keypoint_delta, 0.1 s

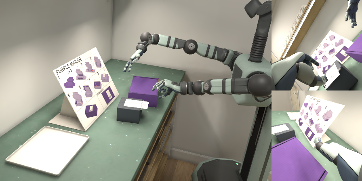R 51 559 1546, 31 82 -49, -95 23 -23, 26, tips 51 72 62, 19 97 101, 3 124 91, -13 113 90. L 139 559 1229, -70 70 10, 70 71 -9, 24, tips 12 -13 105, 13 -62 105, 5 -36 62, -8 -34 55. Base. Camera 699, 3 41 91, 100 -7 0

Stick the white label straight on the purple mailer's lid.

R500500500496501498504499500t500500500i500503498m500499500r500501500 L503503482486490500495494498t500497500i499499500m500500500r499500500 B500500500
